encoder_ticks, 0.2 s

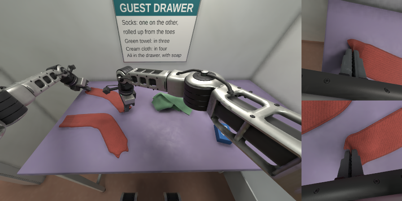R joints 84 -14 -99 44 -84 73 -60, 498 133 835, 0 16 -99, 89 46 7, 3. L joints 74 37 -75 30 -87 53 -19, 675 419 837, 51 -13 -85, -11 -99 8, 3. Torso joints 369. Base. Head 0 43. Camera 122 0 1247, 73 0 -68, 0 -100 0
3001,1887,920,2545,1093,2876,1360,3,2891,2471,1195,2390,1064,2648,1831,3,369,0,0,2048,2048,2537

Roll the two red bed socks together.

3017,1895,925,2572,1098,2887,1378,0,2900,2508,1183,2459,1048,2657,1877,0,368,0,0,2048,2047,2537
